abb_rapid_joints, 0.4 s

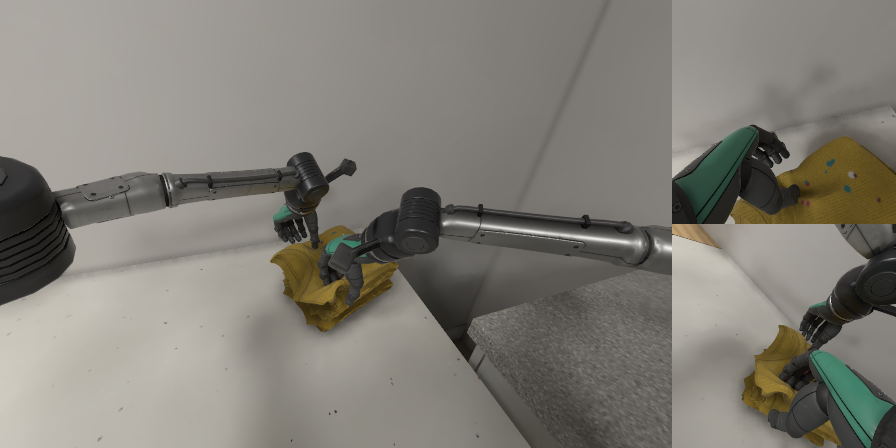R joints 104 45 -95 115 70 -53 42, 502 -22 923, -1 8 -100, 80 60 4, 42, tips 15 18 125, 21 76 125, 4 76 125, -13 76 122, -28 78 110. L joints 111 15 -106 71 69 -74 101, 667 46 918, 5 -17 -98, -80 -59 6, 39, tips 15 -19 124, 21 -73 125, 4 -73 125, -13 -74 122, -28 -76 109. Torso joints 202. Base. Head -2 22. Camera 173 -3 1270, 85 -3 -53, -3 -100 1
T_ROB_R: MoveAbsJ [104.0,45.3,-94.7,115.0,69.8,-53.2,41.9], vmax, fine, tool0;
T_ROB_R: g_MoveTo 42.3;
T_ROB_R: Set_thumb [14.6,18.5,124.6];
T_ROB_R: Set_index [21.3,75.8,125.4];
T_ROB_R: Set_middle [3.8,75.8,125.4];
T_ROB_R: Set_ring [-12.6,76.3,121.9];
T_ROB_R: Set_little [-27.8,78.4,109.5];
T_ROB_L: MoveAbsJ [110.5,15.3,-106.3,70.8,69.3,-74.4,100.6], vmax, fine, tool0;
T_ROB_L: g_MoveTo 39.2;
T_ROB_L: Set_thumb [15.4,-19.0,124.2];
T_ROB_L: Set_index [21.2,-73.2,125.4];
T_ROB_L: Set_middle [4.0,-73.2,125.2];
T_ROB_L: Set_ring [-12.9,-73.8,122.0];
T_ROB_L: Set_little [-27.8,-75.7,109.5];
Set_torso [201.7];
Set_base [0.0,0.0,0.0];
Set_head [-1.9,22.0];

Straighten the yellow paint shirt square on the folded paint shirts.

T_ROB_R: MoveAbsJ [104.7,45.3,-94.0,114.9,71.4,-54.3,41.5], vmax, fine, tool0;
T_ROB_R: g_MoveTo 49.8;
T_ROB_R: Set_thumb [14.6,14.3,124.6];
T_ROB_R: Set_index [21.3,79.0,125.4];
T_ROB_R: Set_middle [3.8,79.9,125.4];
T_ROB_R: Set_ring [-12.7,80.3,121.9];
T_ROB_R: Set_little [-27.8,82.3,109.5];
T_ROB_L: MoveAbsJ [111.1,15.4,-105.8,70.8,69.7,-75.2,100.1], vmax, fine, tool0;
T_ROB_L: g_MoveTo 47.8;
T_ROB_L: Set_thumb [14.7,-14.4,125.2];
T_ROB_L: Set_index [21.2,-78.7,125.4];
T_ROB_L: Set_middle [4.0,-78.7,125.2];
T_ROB_L: Set_ring [-12.9,-79.3,122.0];
T_ROB_L: Set_little [-27.8,-81.2,109.5];
Set_base [0.1,0.0,0.0];
